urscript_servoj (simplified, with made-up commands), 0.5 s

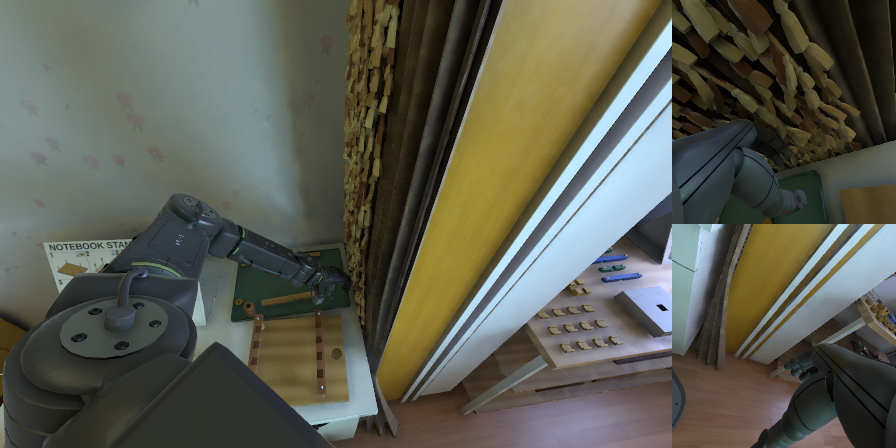R joints -24 38 -33 86 -10 -16 43, 223 -260 733, -9 -3 -100, 95 29 -10, 81, tips 13 -10 103, 18 89 104, 3 90 105, -11 90 102, -24 88 86. L joints 57 55 -112 82 -6 -7 92, 477 295 868, 1 -7 -100, -92 40 -4, 35, tips 12 -15 104, 20 -64 105, 5 -63 105, -8 -34 55, -18 -33 50. Torso joints 923. Base. Head 35 45. Camera 119 48 1596, 58 41 -70, 58 -81 0
right: servoj([-0.4272, 0.6701, -0.5847, 1.4947, -0.1814, -0.2879, 0.7516])
right: rq_move(0)
right: set_thumb([0.013, -0.010, 0.103])
right: set_index([0.018, 0.089, 0.104])
right: set_middle([0.003, 0.090, 0.105])
right: set_ring([-0.011, 0.090, 0.102])
right: set_little([-0.024, 0.088, 0.086])
left: servoj([0.9984, 0.9679, -1.9475, 1.4246, -0.1064, -0.1210, 1.5974])
left: rq_move(143)
left: set_thumb([0.012, -0.015, 0.104])
left: set_index([0.020, -0.064, 0.105])
left: set_middle([0.005, -0.063, 0.105])
left: set_ring([-0.008, -0.034, 0.055])
left: set_little([-0.018, -0.033, 0.050])
set_torso([0.923])
set_base([0.000, 0.000, 0.0000])
set_head([0.6188, 0.7791])

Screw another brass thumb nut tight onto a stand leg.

right: servoj([-0.4272, 0.6676, -0.5838, 1.4907, -0.1832, -0.2851, 0.7514])
left: servoj([1.1675, 0.9093, -2.0673, 1.3003, 0.4029, -0.5150, 1.7618])
left: set_middle([0.005, -0.062, 0.104])
set_torso([0.924])
set_base([0.000, 0.000, -0.0004])
set_head([0.6167, 0.7785])
